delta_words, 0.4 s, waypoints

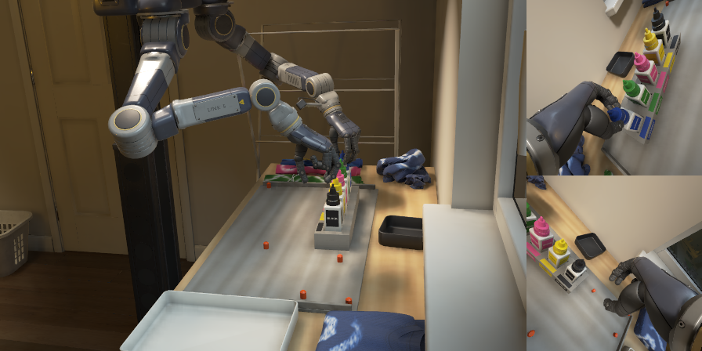R 102 448 1313, 0 100 0, 100 0 4, 37, tips 15 21 124, 24 72 125, 6 73 125, -10 40 66, -21 39 59. L 213 519 1680, 0 100 0, -61 0 80, 22, tips 15 -27 124, 24 -64 125, 6 -64 125, -10 -43 56, -22 -42 51. Base. Camera 674, -2 32 95, 100 5 0

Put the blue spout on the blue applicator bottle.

R right 1 open 1t500500500i500500500m500501500r500500499l500500500 L right 1 down 1 away 1 cw 36 close 15t503471490i498515495m500513494r500501500l500500500
